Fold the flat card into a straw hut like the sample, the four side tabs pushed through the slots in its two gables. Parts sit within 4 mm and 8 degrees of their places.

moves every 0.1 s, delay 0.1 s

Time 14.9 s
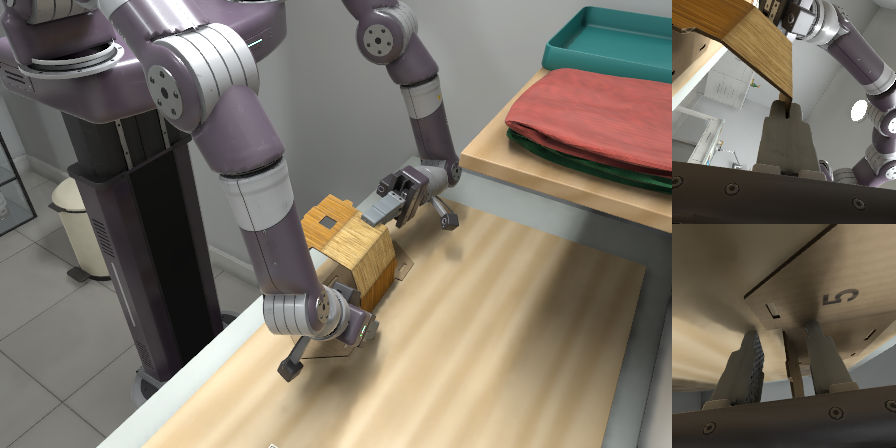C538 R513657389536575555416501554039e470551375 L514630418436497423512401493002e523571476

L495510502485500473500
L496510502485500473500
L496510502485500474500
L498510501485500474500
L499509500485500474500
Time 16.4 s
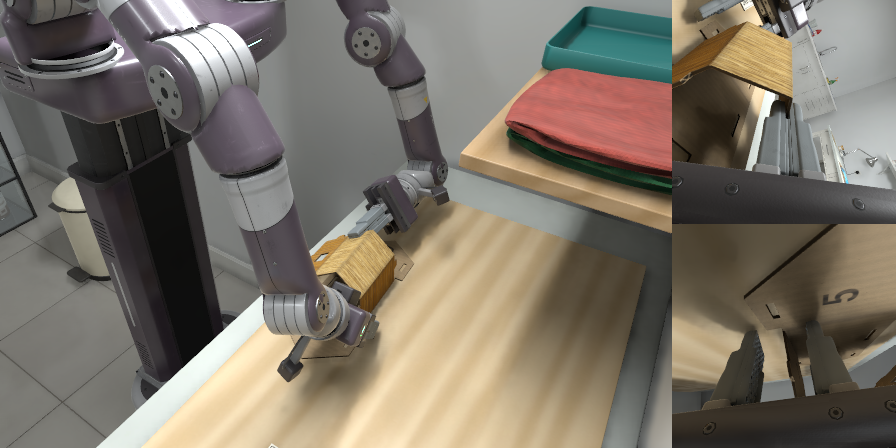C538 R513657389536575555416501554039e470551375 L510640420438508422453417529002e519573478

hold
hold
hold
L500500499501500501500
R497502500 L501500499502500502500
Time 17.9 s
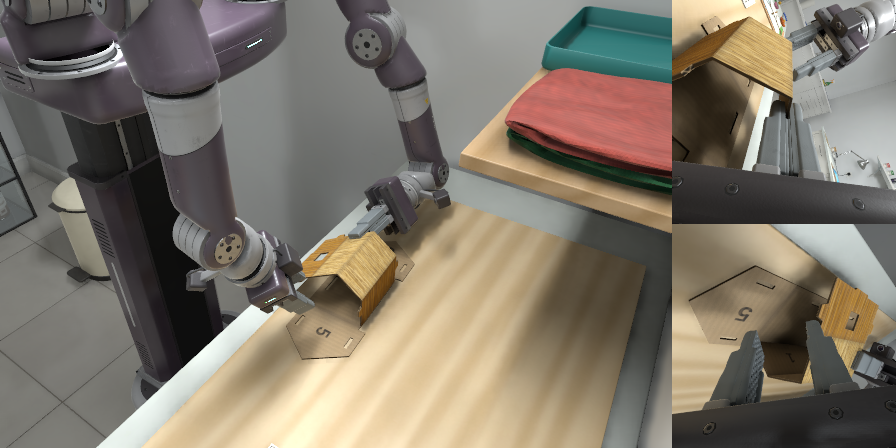C538 R489642393538584539482466592040e461524376 L511640420438508422455415527002e519574478

R487501541506531518500
R490503543506530517500
R498503544505525514500
R508504542504519511500e524501544
R514506535503513507500e523505537
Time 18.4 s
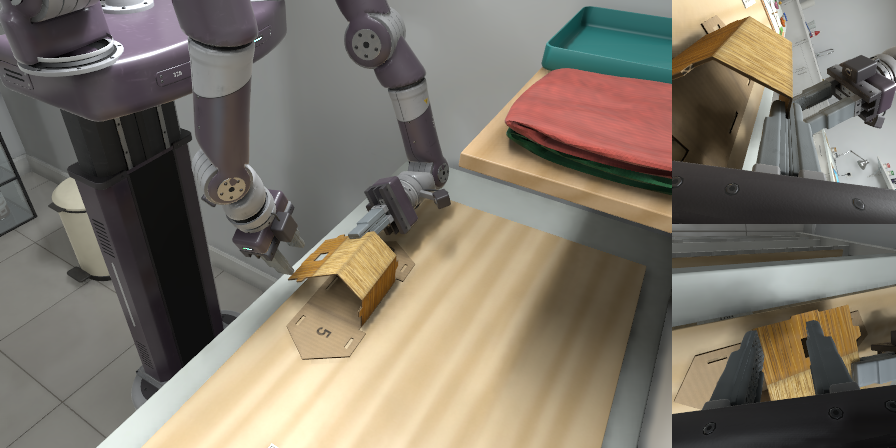C538 R487644416530591530538460583040e471522398 L511640420438508422455415527002e519574478

R517510526503508504500
R517514511502504502500
R516515498
R516513490
R518510489500500499500
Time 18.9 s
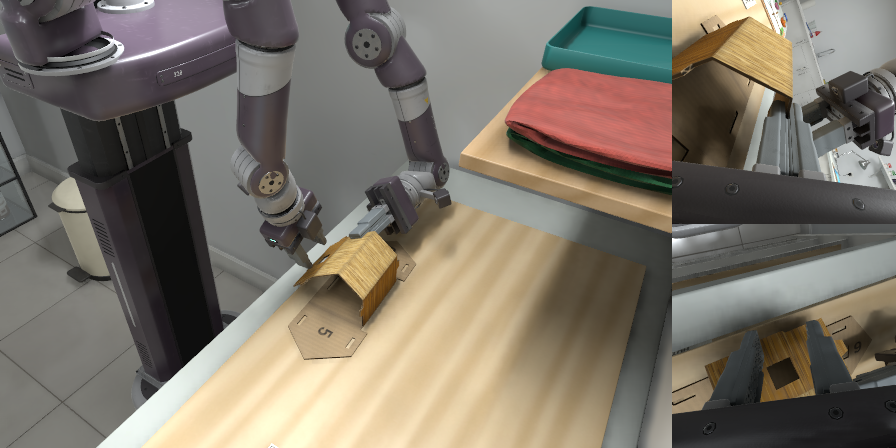C538 R495651421528591530547460579040e478529404 L511640420438509422454415527002e519574478

R519506489
R516503490
R510500494
R504499497
L497500501501501501500
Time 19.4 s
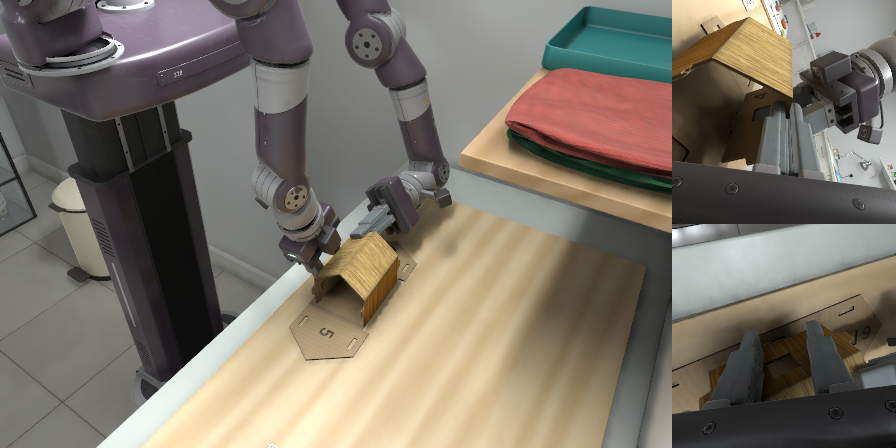C538 R501653417528591530546460579040e480531401 L511640420438508422454415527002e519574478

hold
hold
R501503499
R500507500 L496501501501501500500
R500509500
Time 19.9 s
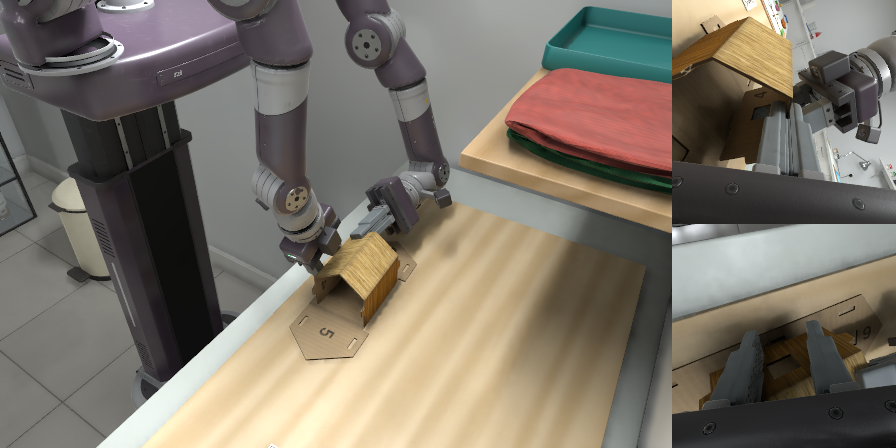C538 R501654417528591530546460579040e479532401 L511640420438509422454415527002e519574478

R501510499
R501507499 L499499500
R501505499 L500499499501501501500
hold
hold
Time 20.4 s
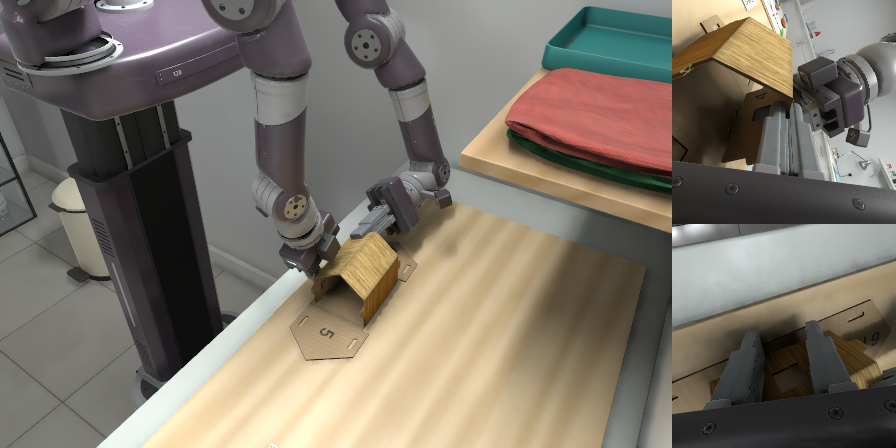C538 R501657417528591529546460579039e480535401 L511640420438508422455415527002e519574478

hold
L500500499
L501501498
L500501499500500499500
L499501499500500498500
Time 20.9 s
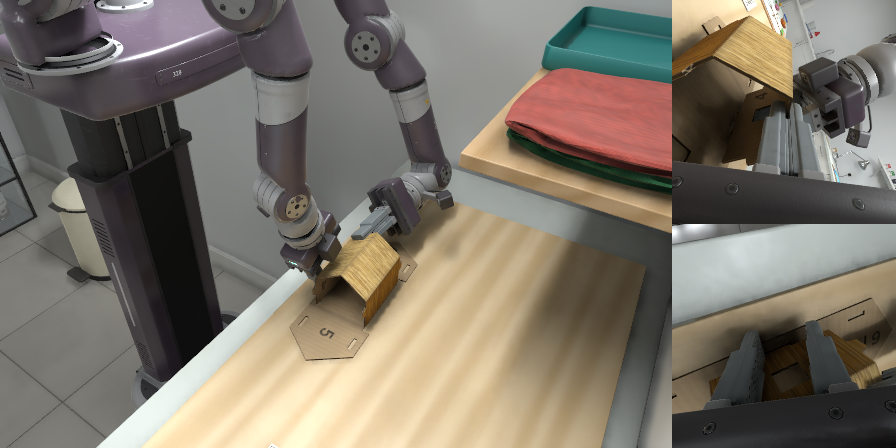C538 R501657417528591529546461579039e480535401 L512640419438508422454415527002e519575478

L499502499500500498500
L498503500500500498500
L498503500500500498500
L499503499
R499501500
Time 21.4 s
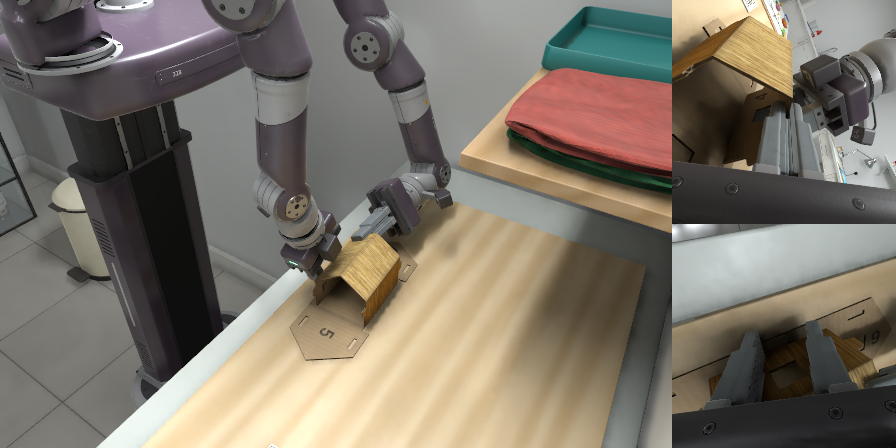C538 R501657417528591529546461579039e480535402 L512641419438509422452417529002e519575478

R498498500 L499502499
R497495501 L499501499
R496494501 L499500499
R497495501
hold
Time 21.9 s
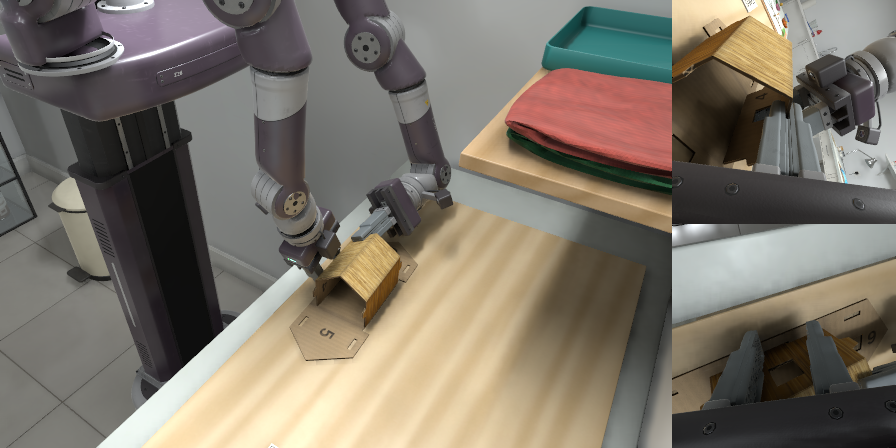C538 R501655417528591529546460579040e479533402 L512641419438509422452417529002e519575478

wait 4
R498499500
hold
hold
hold
R499499500500500500460 L499500500501500500514
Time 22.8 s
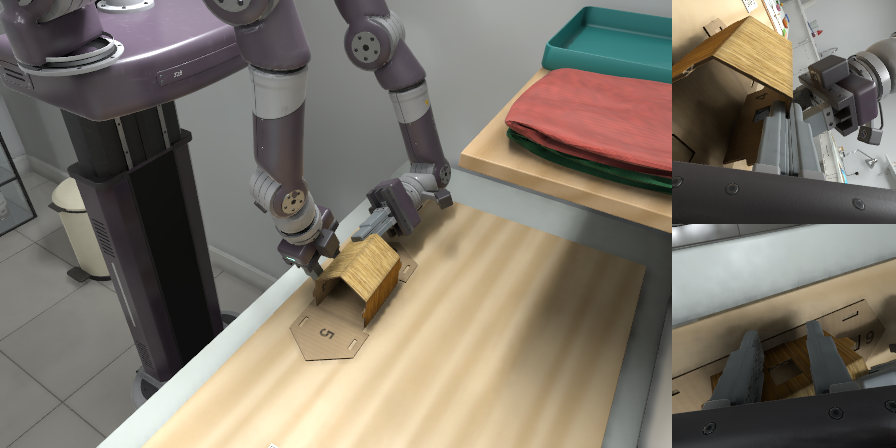C538 R500655418528591530546460579040e479533402 L512641419438509422452417529002e519575478

hold
hold
hold
R495496502 L503498505
R488489505 L509498514
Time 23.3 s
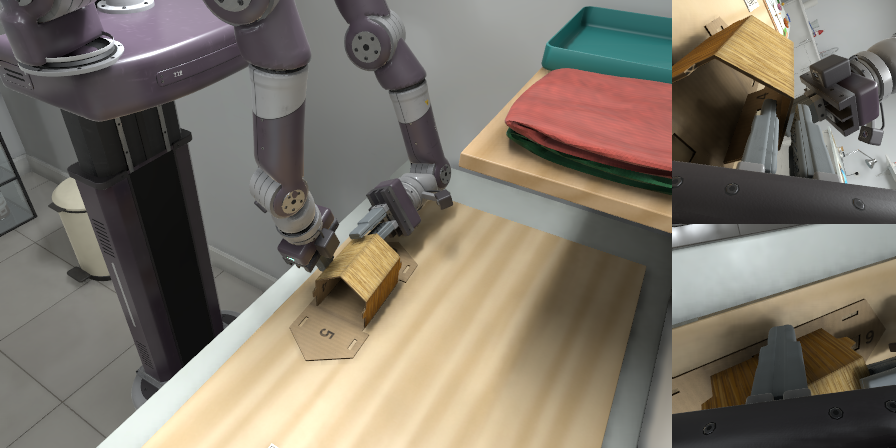C538 R500654418528591530546460579000e479532402 L512641420438509422452417528016e519575479

R483486500500499502500 L514498519504499499500
R480487488500498505500 L516499520511496497500
R480490475500498508500 L517500517520492495500
R480492465499497511500 L517502515527489493500
R480493460499497512500 L517503516531488492500
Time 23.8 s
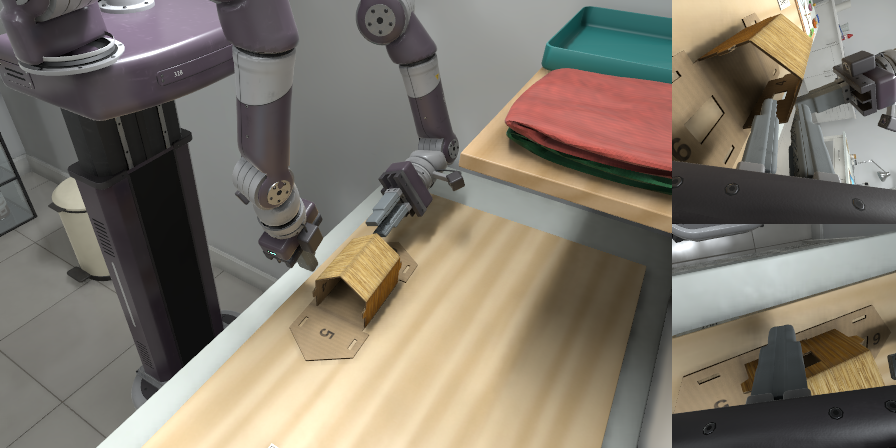C538 R490648409517594530548465581000e477524393 L521641429448534421445416500016e524559484

R480494459498497512500 L516502518533487491500
R485498459496498510500 L516504519534487491500
R495503459494499506500 L516508519533487491500
R503508458491500503500 L516513519533487492500
R507511456489500501500 L515517519534487492500
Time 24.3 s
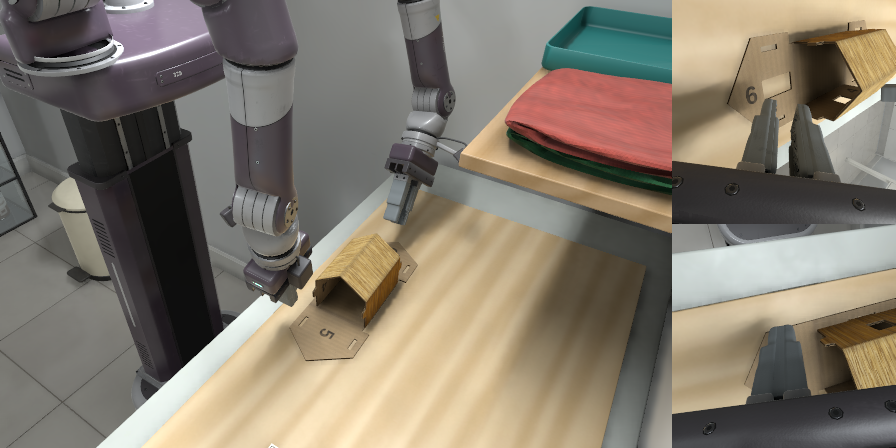C538 R486648387503597523550479584000e478523378 L530646439473581447441443443016e522535480

R509511456489501500500 L514519519533487492500
R510511456489501500500 L514518519532487491500
R508513465490501500500 L511517514528490491500
R504516482491500501500 L506517506520495492500
R501515495493500502500 L501516501512498493500
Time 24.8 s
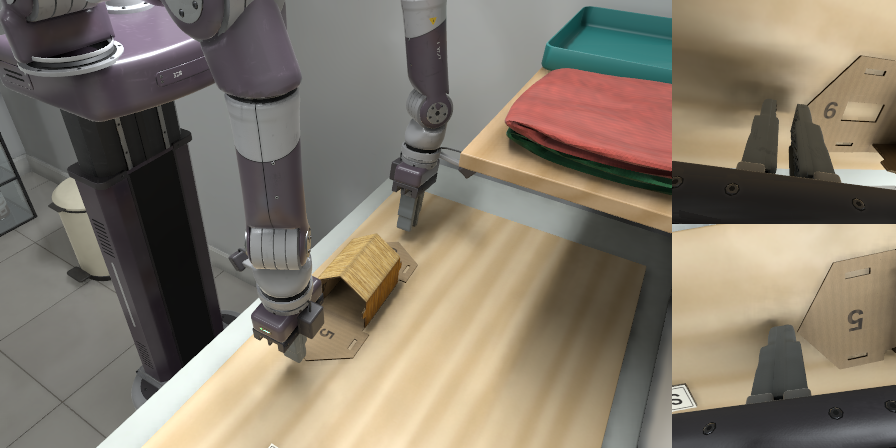C538 R490655369503600506550494586000e479529372 L536656447492599492450489414016e526531463

R499512500495500503500 L498513500506500495500
R499509501497500502500 L498509500
R499508501 L498507501501500499500
R500505501 L499505501
R500502500
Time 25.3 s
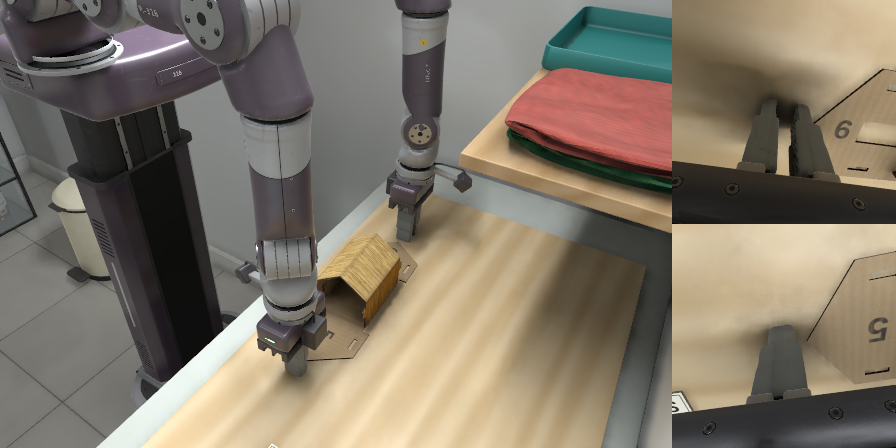C538 R489660369501600501551499586000e481533374 L536660447498600498450497414016e527534457

L499505501
hold
hold
R500504500
R500505500
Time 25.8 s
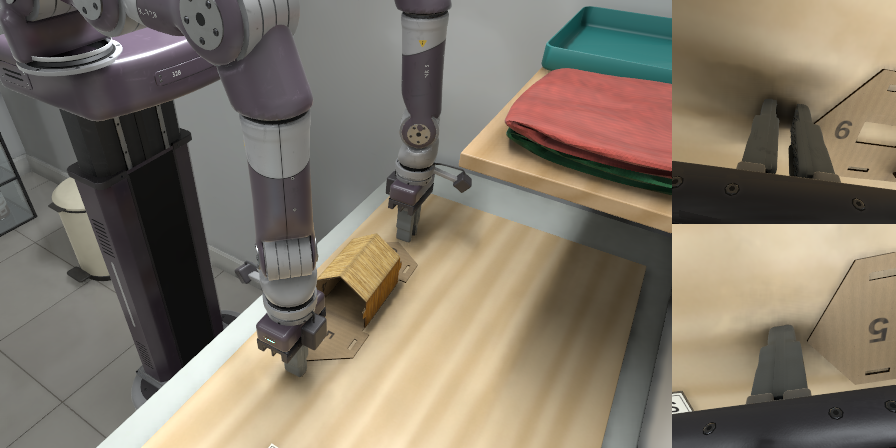C538 R489660369501600501551499586000e481533374 L536660447498600498450497414015e527534457

hold
hold
R500502500 L499502501500500501485
R501499501 L498499500
R504499503 L495500496500499500500
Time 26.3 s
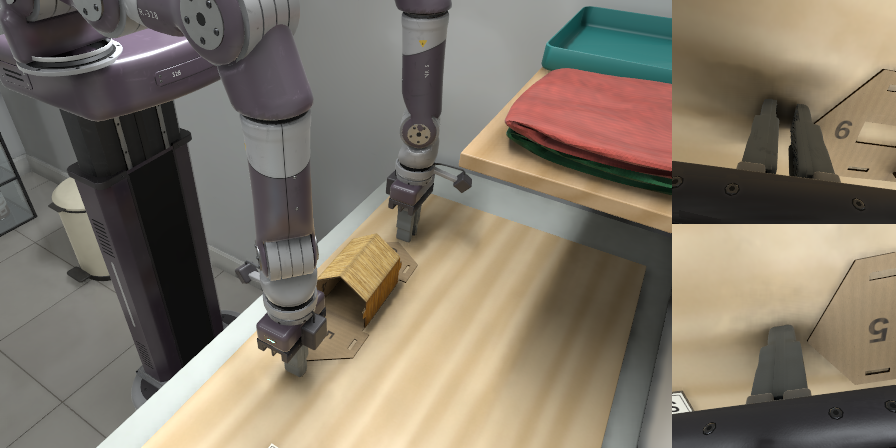C538 R490660369501600501551499586000e481533374 L536660447497600498450497414016e527534456

R506500505501499500500 L492501491500499499500
R505501506 L492501491
R504501506 L494501492
R503497505 L498497494
R502493503 L500493496
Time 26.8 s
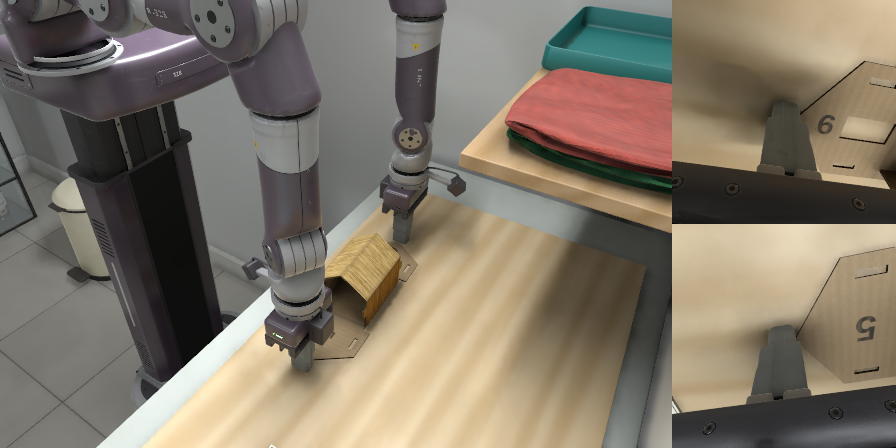C538 R492660371501600501550499587000e483533376 L533660444498600499450498413000e525534453

R502487502 L500487497
R501484504 L498484497
R501484505 L497484496
R501486505 L498486496
R499490498 L501490502
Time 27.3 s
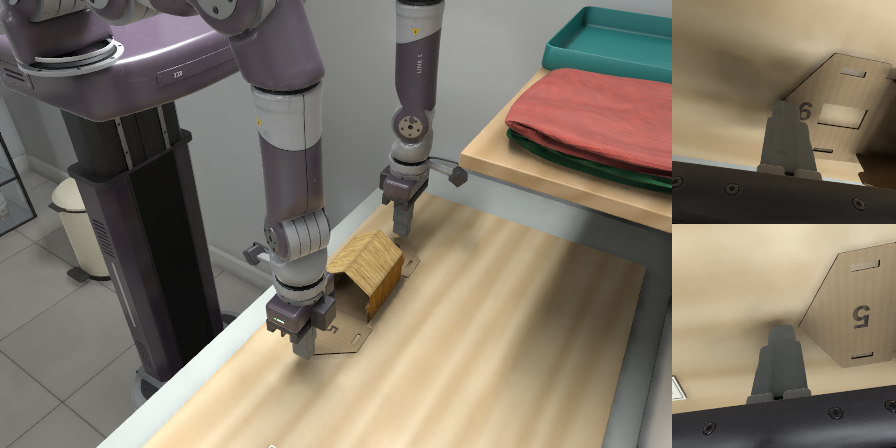C538 R493653372501600501550499587000e483526377 L532653442498600498450498413000e524527452

R496498493e496497497 L504497507e509498502
R495513492e498502495 L504513509e510513502
R495526494 L503527508
R496521497 L501521505
R498507499
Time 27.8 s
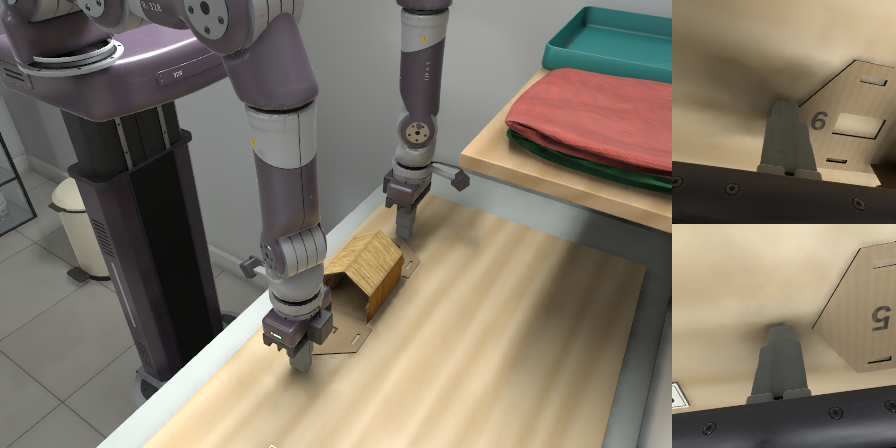C538 R491660369500600502550498587000e481533374 L535659445497600498450497413000e527533454

L499500501
hold
hold
R500500504500501500500 L499498501
R500500506 L499495502
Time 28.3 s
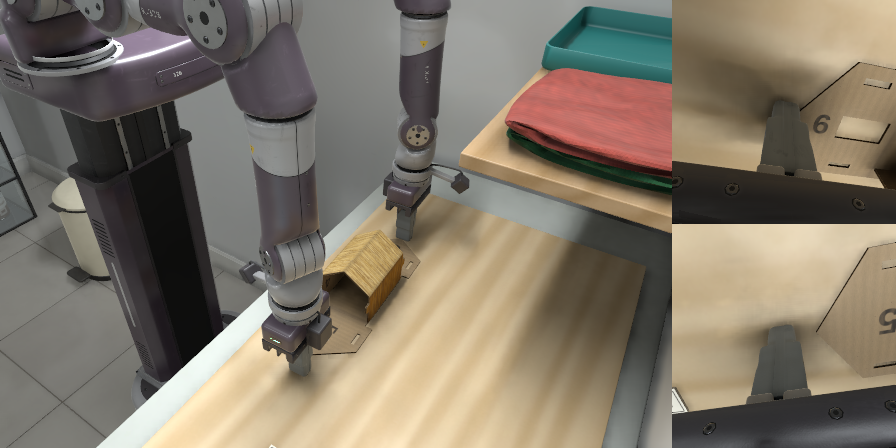C538 R491660369500600502550498586000e482533375 L535659445498600498450497413000e527533454

R500499507 L502496506501501499500
R501499507 L504500510
R501501505500501499500 L503504508
R500502503 L501506503
R500502504 L498505499
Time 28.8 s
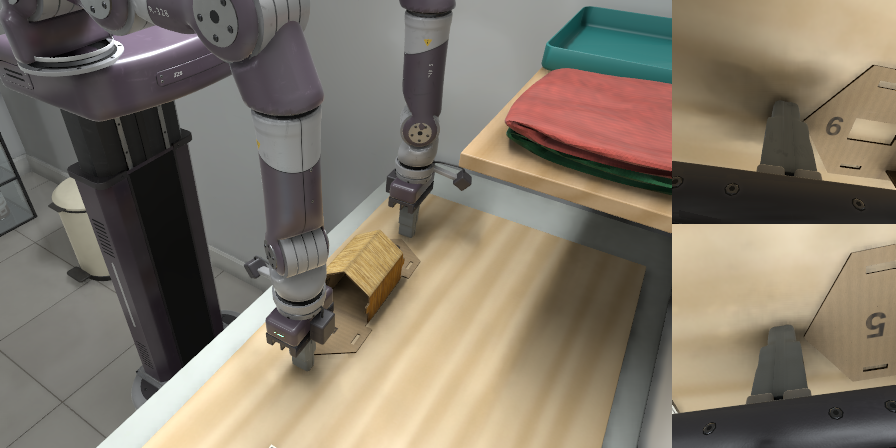C538 R492660371500600501551499586000e483533376 L536660448499600499450498414000e529534455

R501502506 L496502497
R503502507 L495502494
R503502508 L495502493
R503501506
hold
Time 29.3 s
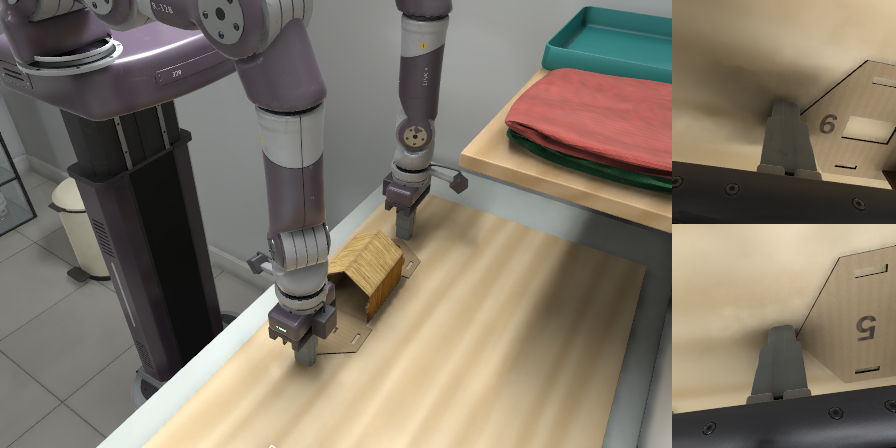C538 R493660374501600501552499586000e484533378 L535660447499600500450499414000e528533453

hold
R502501502 L500501496
R503501503 L499500495
R503498503 L500498495
R503495503 L501494496
R503491503 L500490497
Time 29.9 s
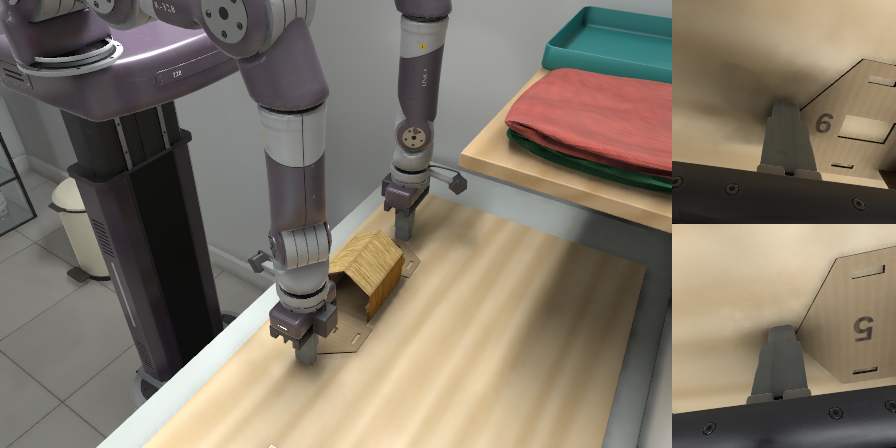C538 R493660374501600501552499586000e484533379 L534660446499600500450499414000e528533453

R502488504 L499489497
R501488505 L498488496
R502488503 L499487496
R500488503 L499488497
R500489502500499500500 L499490498
